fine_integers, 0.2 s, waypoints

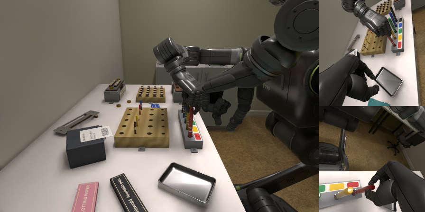R 412 59 144, 1 1 -100, -81 59 0, 2, tips 16 35 124, 16 59 125, 7 45 63, -10 43 56, -22 42 51. L 386 301 224, 0 0 -100, -58 81 0, 6, tips 15 -32 124, 15 -61 125, 6 -44 74, -10 -40 66, -21 -39 60. Base. Camera 522 641 402, 1 -92 -39, -100 -1 1
41192,5947,14412,-14239,27881,29,220,1598,3486,12410,1565,5945,12525,691,4469,6304,-1004,4337,5566,-2186,4156,5093,38622,30102,22350,-9574,29907,6,576,1501,-3178,12431,1540,-6147,12522,628,-4362,7436,-966,-3994,6611,-2129,-3900,5986,0,0,0

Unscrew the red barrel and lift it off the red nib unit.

41111,5982,14377,-20886,23441,-31,0,1626,4141,12147,1669,5218,12306,685,4416,6323,-1036,4284,5575,-2146,4155,5096,38629,30097,22349,-9571,29904,-1,621,1469,-3201,12501,1498,-6147,12569,620,-4296,7441,-968,-3996,6653,-2106,-3900,6018,2,-9,1
